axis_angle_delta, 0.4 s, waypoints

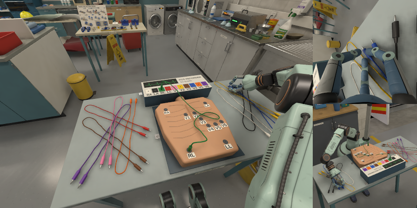R 568 -430 21, 69 18 -70, -68 -18 -71, 18, tips 0 -18 147, 15 2 145, -15 8 147. Base. Head -13 46. Camera 79 193 484, 68 -16 -72, -22 -97 0

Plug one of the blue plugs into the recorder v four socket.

position: 0.1 0.2 -0.6; rotation: 0.97 0.22 0.10 0.6; gripper: 2.7; thumb: 0.0 -0.1 0.0; index: 0.7 1.5 0.4; middle: -0.1 0.1 0.0
base: 0.0 0.0 0.0
head: 0.1 0.0
